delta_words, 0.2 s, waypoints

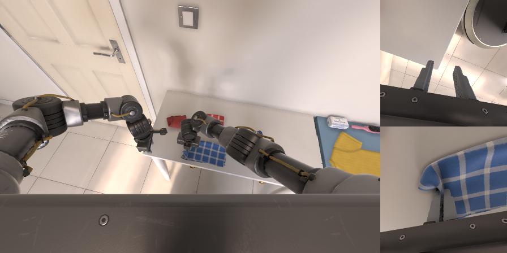R -6 847 356, 0 100 0, 97 0 -25, 3. L -194 750 318, 0 100 0, -6 0 -100, 38. Base. Head 0 60. Camera 1623, 0 87 50, 100 0 0

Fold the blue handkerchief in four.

R up 2 tipaway 0 open 3 L right 0 B500500500
